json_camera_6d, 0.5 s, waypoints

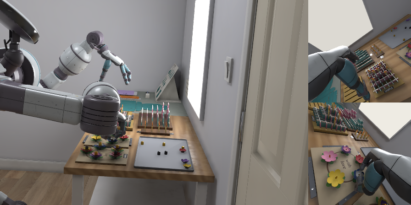R -184 168 1822, -7 98 19, 76 -7 64, 12, tips 24 34 133, 26 78 135, 8 54 88. L -218 -119 2190, -7 98 18, -100 -7 1, 119, tips 21 14 152, 30 -130 154, 6 -130 154. Camera 538, 7 -98 -18
{"right": {"position": [-0.184, 0.168, 1.822], "rotation": [-0.645, -0.187, 0.741, 0.761, -0.069, 0.645], "gripper": 0.012, "thumb": [0.024, 0.034, 0.133], "index": [0.026, 0.078, 0.135], "middle": [0.008, 0.054, 0.088]}, "left": {"position": [-0.218, -0.119, 2.190], "rotation": [-0.019, 0.181, -0.983, -0.998, -0.069, 0.007], "gripper": 0.119, "thumb": [0.021, 0.014, 0.152], "index": [0.030, -0.130, 0.154], "middle": [0.006, -0.130, 0.154]}}

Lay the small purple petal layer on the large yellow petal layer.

{"right": {"position": [-0.184, 0.168, 1.822], "rotation": [-0.645, -0.187, 0.741, 0.761, -0.068, 0.645], "gripper": 0.021, "thumb": [0.024, 0.029, 0.133], "index": [0.025, 0.087, 0.135], "middle": [0.008, 0.054, 0.092]}, "left": {"position": [-0.218, -0.119, 2.190], "rotation": [-0.019, 0.181, -0.983, -0.998, -0.069, 0.007], "gripper": 0.119, "thumb": [0.021, 0.013, 0.152], "index": [0.030, -0.130, 0.154], "middle": [0.006, -0.130, 0.154]}}
